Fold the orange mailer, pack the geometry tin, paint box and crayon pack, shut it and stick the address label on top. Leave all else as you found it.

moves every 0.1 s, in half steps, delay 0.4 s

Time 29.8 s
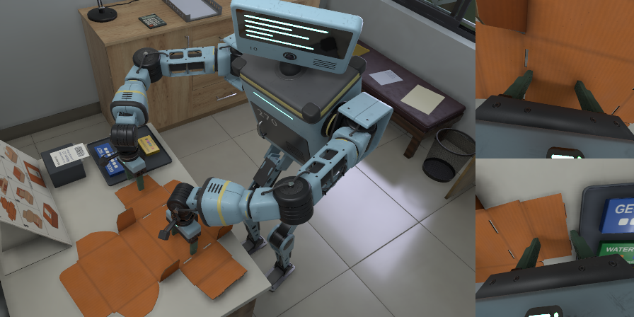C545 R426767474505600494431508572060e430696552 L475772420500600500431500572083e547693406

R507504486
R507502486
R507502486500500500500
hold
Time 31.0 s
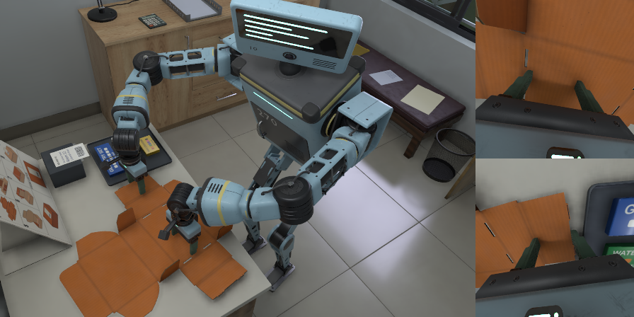C545 R427768473505600495432507573062e430697550 L475772420500600500431500572083e547693406

R520474471494498493500
R523476468492498492500
R523480468489500490500
R515482476
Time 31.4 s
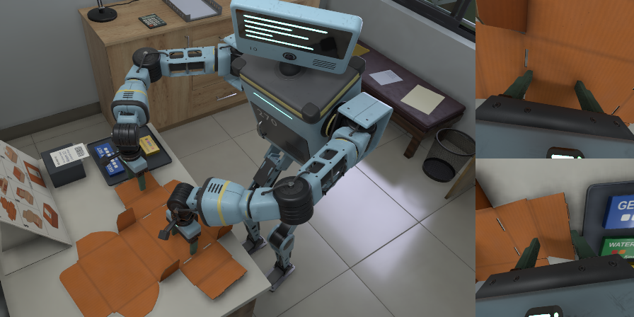C545 R429761471505600495432507573062e430693550 L475772420500600500431500572083e547693406

R508482490
R520490508498498499500
R542504523500500500500e497492523
R563518532502500501500e497494523
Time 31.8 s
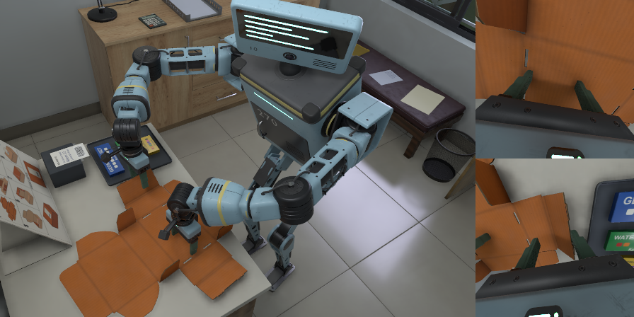C545 R433755467508599491432512573060e430692548 L475772420500600500431500572083e547693406

R574528536505500503500
R573542530505500503500
R566548517505500503500
R550546511
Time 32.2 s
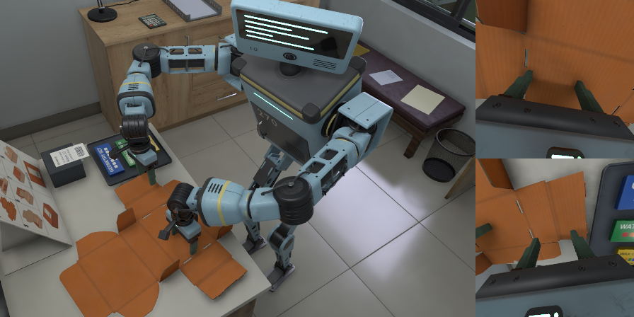C545 R442755472508599491432512572060e430690553 L475772420500600500431500572083e547693406

R530536505
R515528501502500500500
R506526499
R501524496
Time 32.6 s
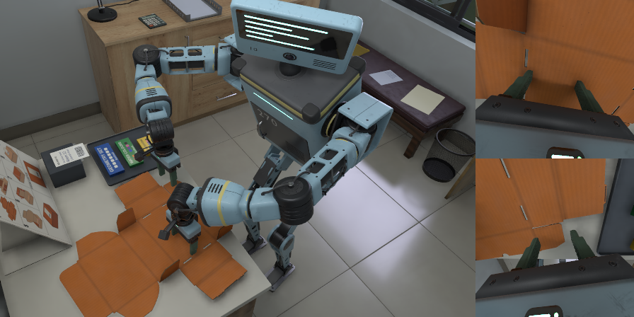C545 R457764478505600494432508573060e430694552 L475772420500600500431500572083e547693406

R499524494
R502516491
R505506488
R505504486e501494487
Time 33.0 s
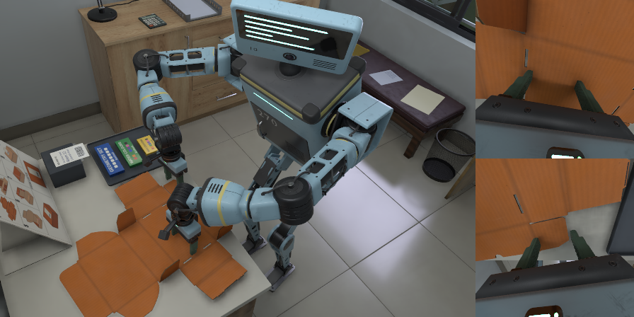C545 R460769478505600495432507573060e430697551 L475772420500600500431500572083e547693406

R507502486
hold
hold
R505496488
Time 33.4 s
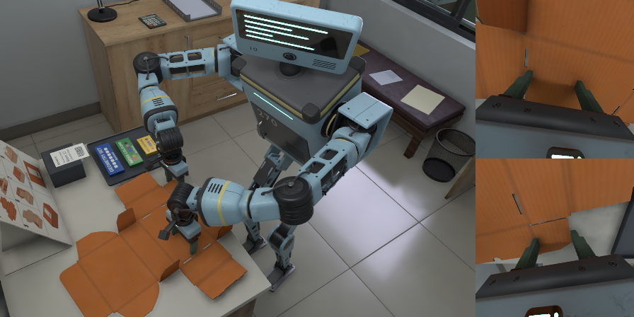C545 R461771477504600496432506573061e431697549 L475772420500600500431500572083e547693406

R504488489
R505482486
R507476484
R510468481
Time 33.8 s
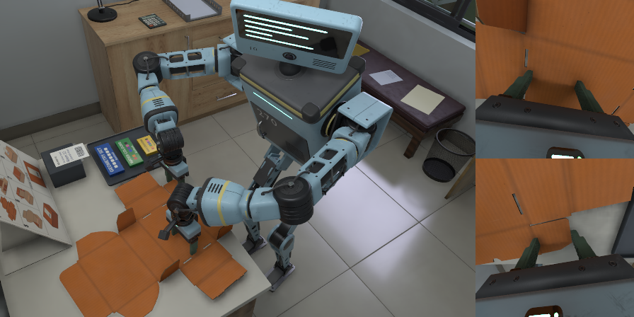C545 R461770477503600496432505573062e431697548 L475772420500600500431500572083e547693406

R516460474
R524460463492498492500
R533462455484498485500
R539474448479500480500
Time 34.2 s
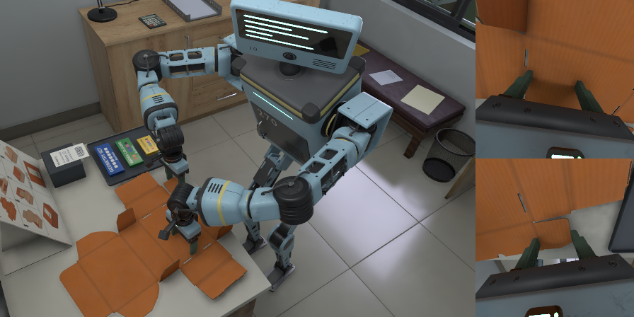C545 R461765477504600496432505573061e431695548 L475772420500600500431500572083e547693406

R544490442477500479500e502510491
R544510442479498480500
R541530447481498482500
R531546456483500481500
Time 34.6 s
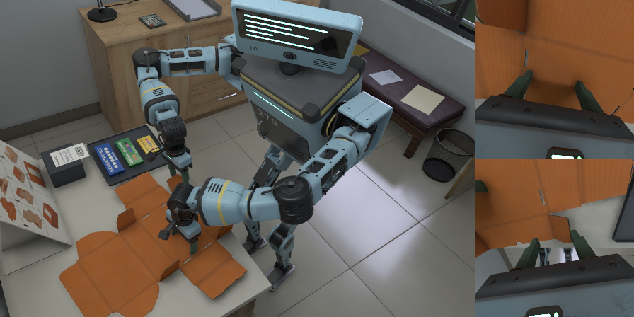C545 R467754470510599489433515572061e431692546 L475772420500600499431500572083e547693406

R522558464486500483500
R518546471485498487500
R513536478488500493500
R507528486
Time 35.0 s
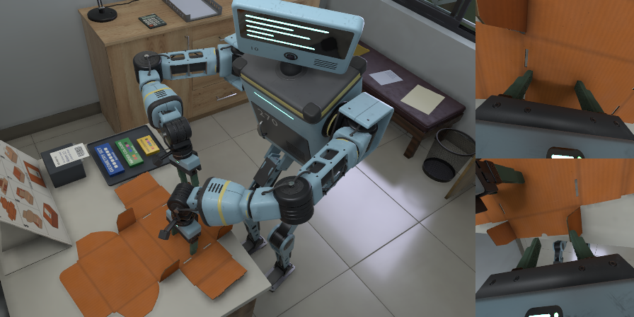C545 R477756460522595478435531570060e432696542 L475772420500600499431500572083e547693406

R500514492500496500500
R495488497500474508500
R490468500500452516500
R488458503501442520500e501456477
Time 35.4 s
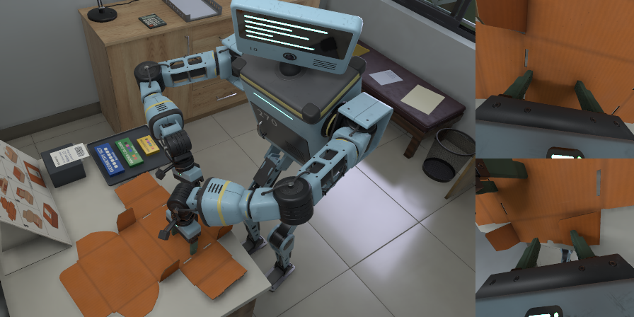C545 R481764456527591470437540567060e433703541 L475772420500600500431500572083e547693406

R488458503501440522500e502454475
R485460506501438522500e505460476
R481466508503440522540e504466483
R478474511501440522540e502470491
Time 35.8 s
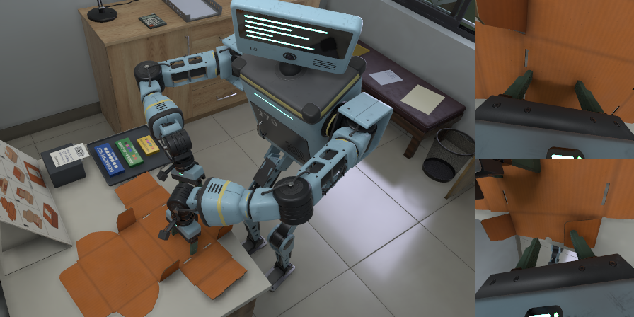C545 R480758456525594478416532544060e433698538 L475772420500600500431500572083e547693406

R473484517501438522540e501476496
R466494522501440522500e497480507
R463500525501440522500e496482511
R461502526501440522500e495484515
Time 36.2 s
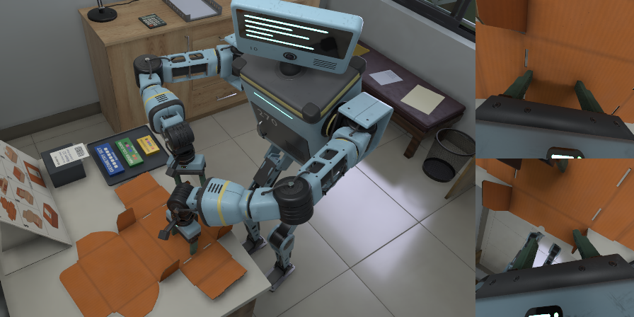C545 R477749459515598489401515501084e434690534 L475772420500600500431500572083e547693406

R463508525501442520500e494490520
R466524522502450518500
R471544517501462514500
R481556505501480506500
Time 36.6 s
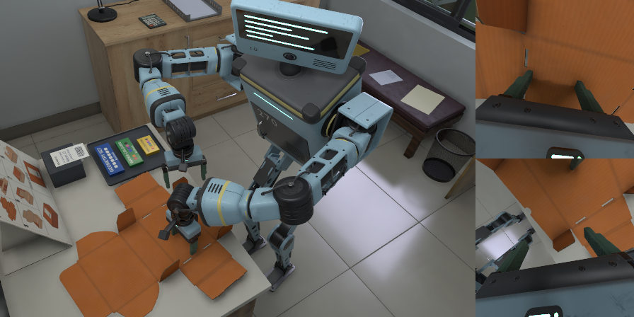C545 R470748465501600493411498455109e433686536 L475772420500600500431500572083e547693406

R489556496500494502500
R489534488
R482508484
R481490482
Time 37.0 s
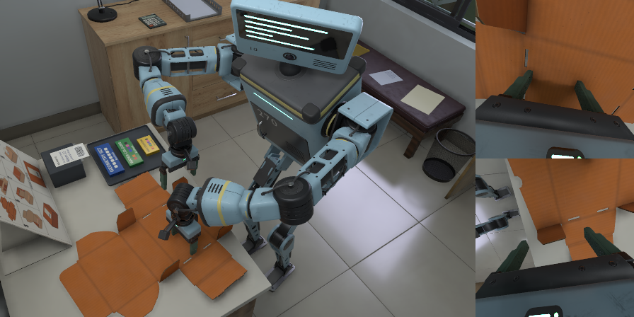C545 R465756469493599493428490432109e432688540 L475772420500600500431500572083e547693406

R484482483
R479478480
R471476474
R464478468e504482489
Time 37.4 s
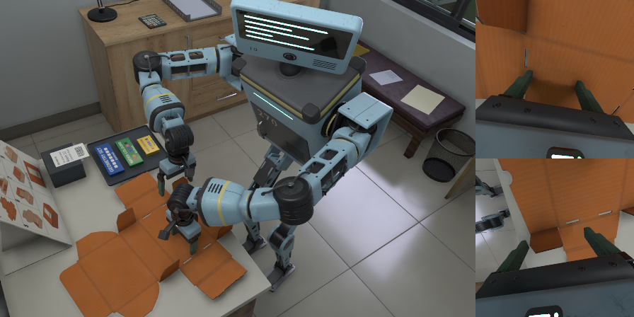C545 R462758466492599493428489432109e432690538 L475772420500600500431500572083e547693406

R458484463e506484482
R455492459
R453500458
R451512458
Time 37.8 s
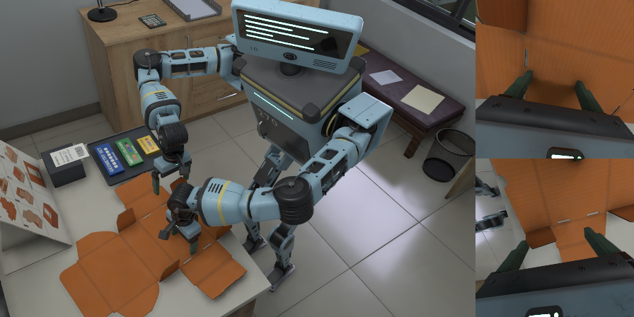C545 R458752463493600494428491431110e433687537 L475772420500600499431500572083e547693406

R453520460
R459530465
R464534469
R477532481
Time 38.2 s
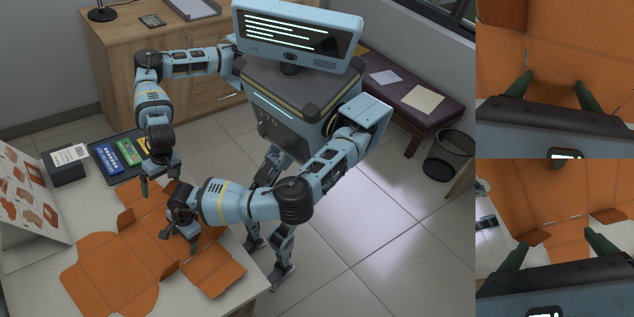C545 R450749455494600494428491431110e435686532 L475772420500600499431500572083e547693406

hold
hold
hold
R485506489505500495500 L500544500
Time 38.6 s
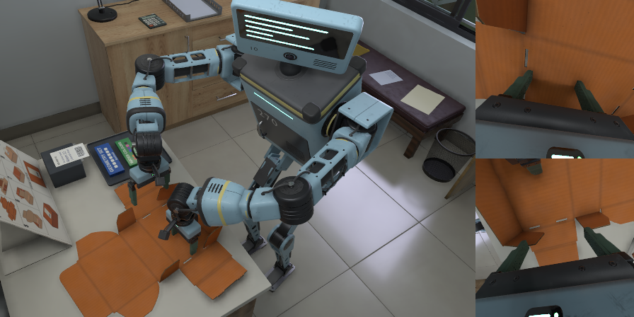C545 R444751449494600494427492432109e436688528 L475772420500600499431500572083e547693406

R475492479513500487500
R461486464512500489500
R452492454508500492500
R450506454506500492500
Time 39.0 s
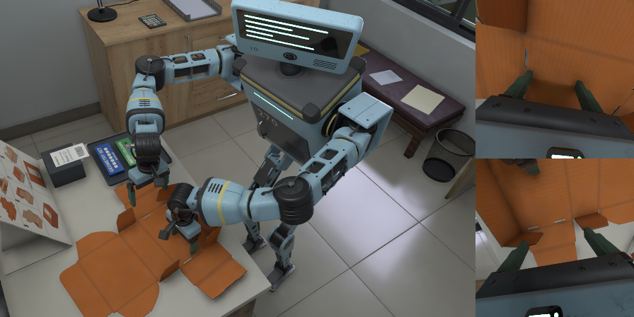C545 R443751449497600497427495431109e437688526 L475772420500600499431500572083e547693406

R458528461506500492500
R468546469505500495500
R482554484503500497500
R495554497
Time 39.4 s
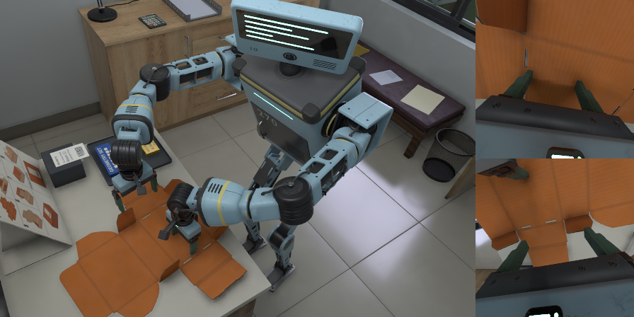C545 R435749440505600505427507431109e444690513 L475772420500600500431500572083e547693406

R503534505e490506511
R509510510
R513494513
R516486515
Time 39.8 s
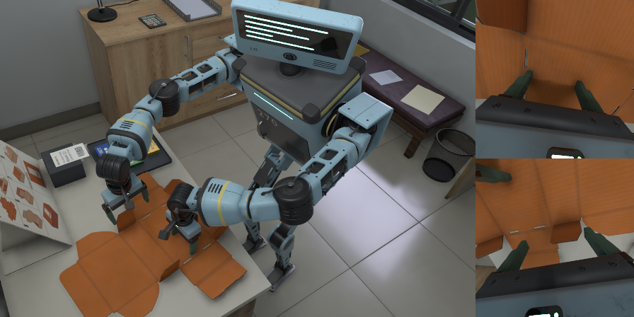C545 R431758437508599508428511432109e451696505 L475772420500600500431500572083e547693406

R521482520
R526480525
R532480530506500492500
R534484533510500489500
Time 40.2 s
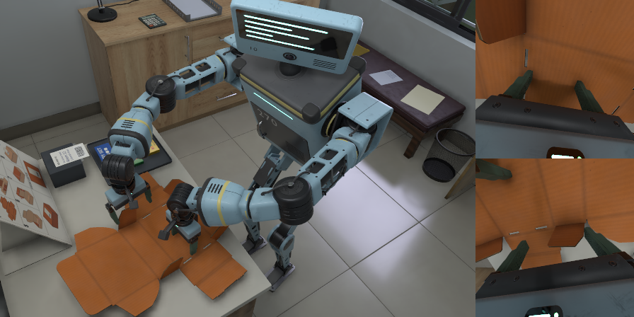C545 R433757439506600506427509432110e447693510 L475772420500600500431500572083e547693406

R537488534513500487500
R535492535517500484500
R534500533515500484500
R534506533513500487500e493500512
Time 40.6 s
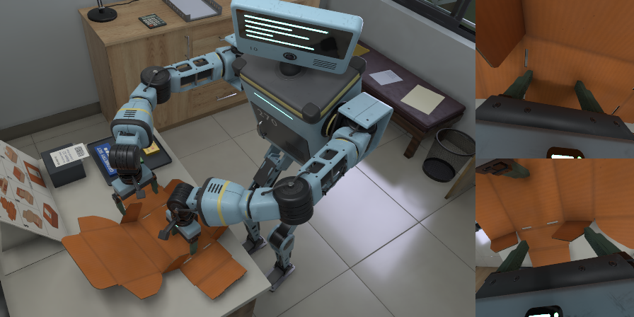C545 R439750445508599507428511432110e442690517 L475772420500600500431500572083e547693406

R537516534506500492500
R534524533500500500500
R522526524492500510500
R506524509485500516500
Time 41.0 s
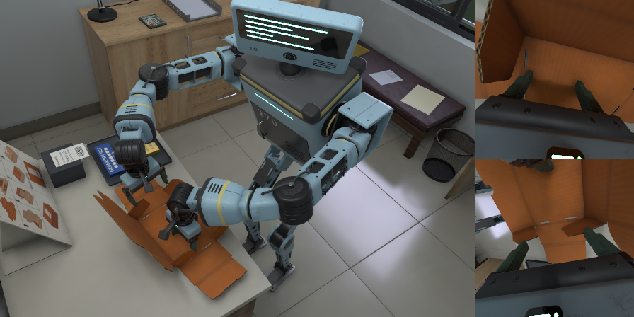C545 R447749452516597516429523433110e440690520 L475772420500600500431500572083e547693406

R495518497490500509500
R482522486497500503477
R477528479495500505500
R477534479492500508461
